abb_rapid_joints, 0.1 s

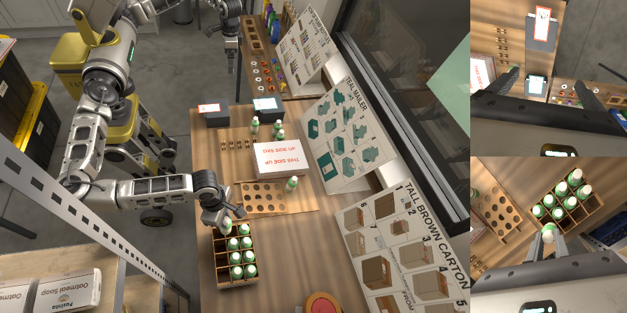R joints 56 91 -58 97 -97 75 30, 406 -529 190, 24 -10 -97, -39 -92 -1, 21. L joints 104 28 -90 92 -77 96 -116, 455 97 294, 0 0 -100, 0 100 0, 110. Torso joints 447. Base. Camera 388 -794 948, 7 54 -84, 100 -7 4
T_ROB_R: MoveAbsJ [55.8,90.7,-57.9,96.7,-97.1,74.6,30.0], vmax, fine, tool0;
T_ROB_R: g_MoveTo 20.7;
T_ROB_L: MoveAbsJ [104.1,28.3,-90.0,91.8,-77.3,96.2,-115.7], vmax, fine, tool0;
T_ROB_L: g_MoveTo 110.0;
Set_torso [446.6];
Set_base [0.0,0.0,0.0];

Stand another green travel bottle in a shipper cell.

T_ROB_R: MoveAbsJ [54.2,93.5,-58.9,93.0,-95.2,72.2,28.0], vmax, fine, tool0;
T_ROB_R: g_MoveTo 14.7;
T_ROB_L: MoveAbsJ [104.1,28.3,-90.0,91.7,-77.3,96.2,-115.8], vmax, fine, tool0;
